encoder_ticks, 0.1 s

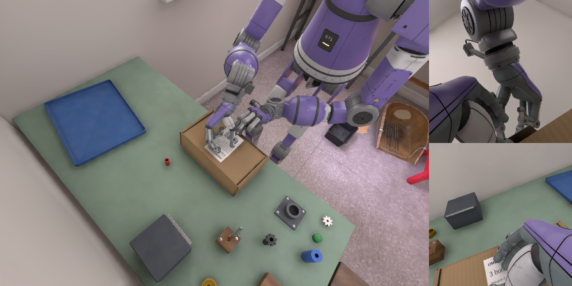R joints 33 14 -30 108 8 -66 84, 506 -10 112, 19 68 -70, 85 -48 -23, 30, tips 15 24 124, 24 70 125, 6 68 125, -10 40 66. L joints 22 11 -59 87 -109 -64 113, 438 -20 116, 94 0 -34, -34 0 -94, 24, tips 16 -26 125, 23 -65 126, 6 -65 125, -10 -40 66. Torso joints 467. Base. Camera 818 166 686, -44 -30 -85, -70 71 11
2423,2203,1708,3276,2140,1298,3006,30,15,24,124,24,70,125,6,68,125,-10,40,66,2302,2173,1375,3036,804,1315,3335,24,16,-26,125,23,-65,126,6,-65,125,-10,-40,66,467,0,0,2048

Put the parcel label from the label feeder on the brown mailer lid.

2422,2202,1707,3266,2143,1301,3005,38,15,24,124,24,70,125,5,83,129,-10,40,67,2275,2191,1365,3077,796,1309,3319,26,16,-25,125,23,-65,126,6,-66,125,-10,-40,65,467,0,0,2048
